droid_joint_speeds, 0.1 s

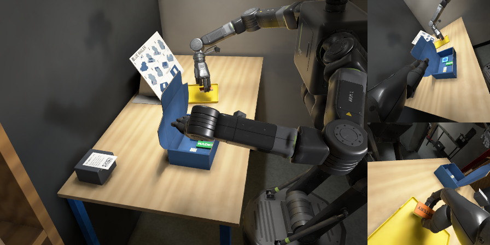R joints 68 53 -89 62 124 -75 -107, 448 -354 875, 0 -1 -100, -23 97 -1, 31, tips 15 23 124, 23 68 125, 6 68 125, -10 42 57, -22 41 51. L joints 49 71 -39 88 118 -76 -61, 441 362 1071, 5 -17 -98, -34 92 -18, 30, tips 55 -104 74, 27 -143 97, 4 -154 102, -18 -145 97, -40 -123 86. Torso joints 383. Base. Camera 365 1069 1649, 13 -81 -57, -99 -9 -9

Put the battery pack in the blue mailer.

[0.14, 0.21, -0.22, 0.97, -0.01, 0.66, 0.81, 0.84, 0.000, 0.000, 0.000, 0.000, 0.000, 0.000, 0.000, 0.000, 0.000, 0.000, 0.000, 0.000, 0.000, 0.000, 0.000, -0.01, 0.00, 0.00, 0.01, 0.00, 0.01, -0.01, 0.69, 0.000, 0.000, 0.000, 0.000, 0.000, 0.000, 0.000, 0.000, 0.000, 0.000, 0.000, 0.000, 0.000, 0.000, 0.000, 0.006, 0.000, 0.000, 0.00]
